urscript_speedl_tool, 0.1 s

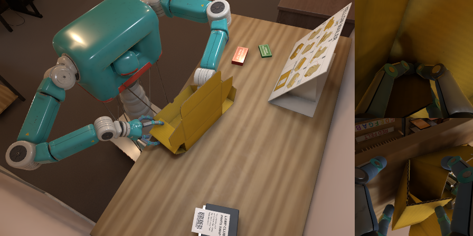R -202 881 517, 70 65 29, 66 -74 8, 103, tips 0 -57 123, 56 0 123, 0 59 123, -56 0 123. L 40 923 620, 8 99 -7, -89 4 -44, 4, tips 0 7 123, 6 0 121, 0 -10 122, -7 0 123. Base. Camera 939, -10 83 54, 99 12 0

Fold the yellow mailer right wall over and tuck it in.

speedl(in_tool([0.010, 0.025, 0.025, 0.05, -0.41, -0.22]), a=5) # right
rq_move(67) # right
set_thumb([0.000, 0.041, 0.000]) # right
set_index([-0.060, 0.000, 0.001]) # right
set_middle([0.000, -0.045, 0.003]) # right
set_ring([0.047, 0.000, 0.000]) # right
speedl(in_tool([0.000, 0.000, 0.000, 0.00, 0.00, 0.00]), a=5) # left
rq_move(255) # left
set_thumb([0.000, 0.000, 0.000]) # left
set_index([0.000, 0.000, 0.000]) # left
set_middle([0.000, 0.000, 0.000]) # left
set_ring([0.000, 0.000, 0.000]) # left
set_base([0.000, 0.000, 0.00])
